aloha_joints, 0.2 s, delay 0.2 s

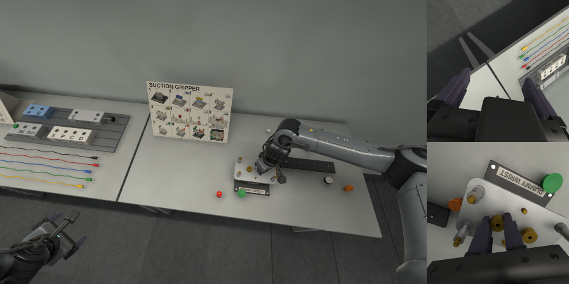R joints 65 51 -90 98 -73 -18 119, 436 -291 106, 0 0 -100, -26 97 0, 24. L joints 121 91 -138 139 -70 -41 -104, 347 423 243, 41 24 -88, 73 49 47, 94. Torso joints 534. Base. Camera 224 -15 850, 47 -11 -87, -22 -98 0
[2.107, 1.582, -2.417, 2.422, -1.227, -0.711, -1.809, 1.00, 1.142, 0.898, -1.567, 1.711, -1.271, -0.307, 2.078, 0.25, 0.534, 0.000, 0.000, 0.000]

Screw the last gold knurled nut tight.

[2.107, 1.580, -2.417, 2.422, -1.227, -0.710, -1.808, 1.00, 1.142, 0.896, -1.565, 1.707, -1.272, -0.305, 2.089, 0.36, 0.534, 0.000, 0.000, 0.000]
